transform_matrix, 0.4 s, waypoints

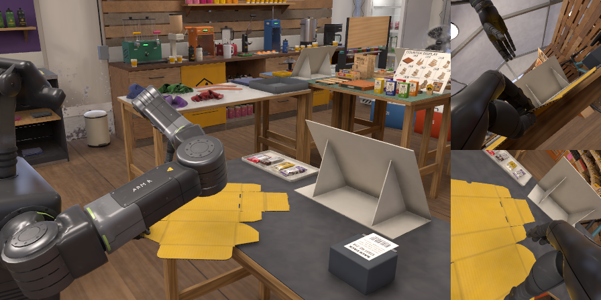R 523 72 224, 0 0 -100, 100 0 0, 96, tips 15 -12 123, 21 106 124, 4 106 125, -13 107 122, -28 104 102. L 410 129 23, 80 -38 -46, -38 27 -89, 0, tips 16 -35 123, 21 -48 125, 3 -48 123, -12 -47 121, -28 -49 109. Base. Camera -69 -869 643, 58 74 -32, 78 -62 -2
right matrix: 0.001 1.000 -0.002 0.523 1.000 -0.001 -0.002 0.072 -0.002 -0.002 -1.000 0.224; gripper: 0.096; thumb: 0.015 -0.012 0.123; index: 0.021 0.106 0.124; middle: 0.004 0.106 0.125; ring: -0.013 0.107 0.122; little: -0.028 0.104 0.102
left matrix: -0.463 -0.377 0.803 0.410 -0.884 0.269 -0.383 0.129 -0.072 -0.886 -0.457 0.023; gripper: 0.000; thumb: 0.016 -0.035 0.123; index: 0.021 -0.048 0.125; middle: 0.003 -0.048 0.123; ring: -0.012 -0.047 0.121; little: -0.028 -0.049 0.109
base: 0.000 0.000 0.000

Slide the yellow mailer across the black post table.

right matrix: 0.001 1.000 -0.003 0.523 1.000 -0.001 -0.001 0.073 -0.001 -0.003 -1.000 0.224
left matrix: -0.289 -0.427 0.857 0.426 -0.955 0.194 -0.225 0.104 -0.070 -0.883 -0.463 0.022; thumb: 0.018 -0.068 0.107; index: 0.018 -0.024 0.112; middle: 0.005 -0.037 0.116; ring: -0.012 -0.044 0.120
